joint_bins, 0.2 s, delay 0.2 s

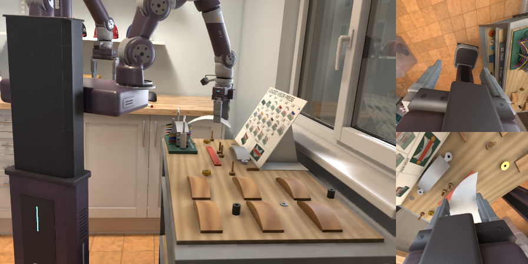R joints 46 19 30 107 -1 24 54, 294 -435 184, 0 -1 -100, -99 16 0, 65. L joints -10 9 19 110 0 42 10, 393 130 289, 0 0 -100, 0 -100 0, 94. Torso joints 850. Base. Camera -1035 -738 455, 93 27 -24, 30 -95 6

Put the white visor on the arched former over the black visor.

99 124 129 132 127 128 214 150 128 128 128 128 128 128 128 255 128 128 128 128
